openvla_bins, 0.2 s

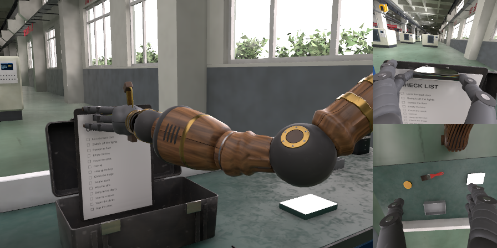R 792 -226 1179, 1 99 16, -86 9 -51, 126, tips 0 -75 145, 23 74 147, 0 74 147, -23 74 147. L -196 -24 950, -51 -13 85, 86 -9 50, 93, tips 0 59 145, 23 -82 144, 0 -52 146, -23 -81 144. Camera 469, -1 -99 -16

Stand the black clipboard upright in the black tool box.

128 128 128 128 128 128 255 128 128 128 128 128 128 128 128 128 128 128 128 127 138 130 134 128 132 157 128 128 128 128 128 128 128 128 128 128 128 128
